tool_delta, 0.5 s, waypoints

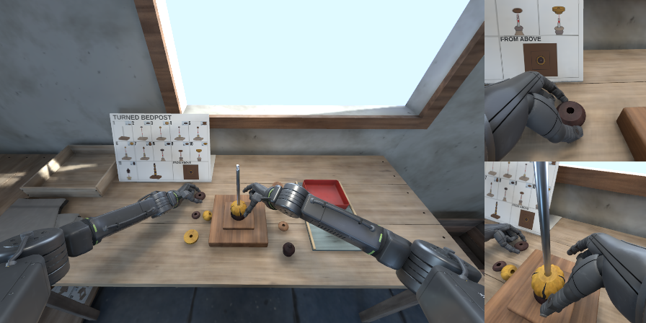R 11 533 383, -58 81 -2, -3 0 100, 58, tips 13 -8 104, 13 88 104, 5 37 63, -8 34 55, -18 32 50. L -181 641 493, 62 76 20, 27 3 -96, 28, tips 13 -11 104, 13 -64 105, 5 -37 53, -9 -35 47, -18 -35 43. Base. Head 0 42. Camera 1433, 0 67 74, 100 0 0

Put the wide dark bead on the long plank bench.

R499501505500500500497t500503500i500496500m500500499r500500500l500500500 L500500500500500500485t500492499i500507499m500500500r500500500l500500500 B500500500 E499500
